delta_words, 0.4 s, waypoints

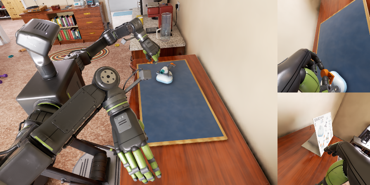R -7 401 213, 35 93 -13, 19 -20 -96, 96, tips 15 -12 123, 21 106 124, 4 106 125, -13 107 122, -28 104 102. L 39 487 816, 18 97 17, -60 -3 80, 8, tips 18 -30 107, 18 -62 108, 6 -44 66, -10 -42 59, -22 -41 54. Base. Camera 1619, -6 66 75, 100 9 0

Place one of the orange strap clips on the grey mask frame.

R right 0 tipaway 0 L right 40 up 34 away 7 ccw 32 tipleft 5 close 8t499497498i501505498m500499498r500500498l500500498 B500500500
